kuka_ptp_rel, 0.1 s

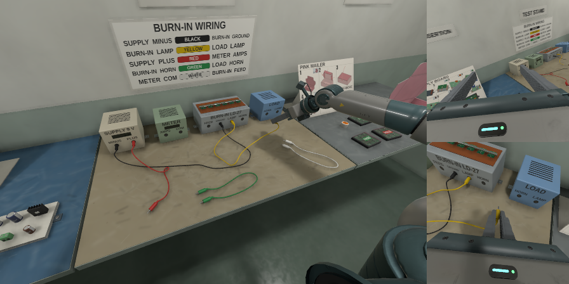R joints 78 82 -82 96 -93 43 2, 665 -569 91, 66 16 -74, 22 -98 -1, 12. L joints 6 43 65 127 -83 84 -19, 442 519 328, 91 -41 -7, -41 -90 -11, 128. Torso joints 626. Base. Head -22 40. Camera 132 -32 541, 71 -28 -65, -37 -93 0

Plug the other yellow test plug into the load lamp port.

R: PTP_REL {A1 -0.30, A2 -0.56, A3 0.27, A4 -3.10, A5 0.22, A6 -0.27, A7 -0.29}
R: GRIP(0.0)
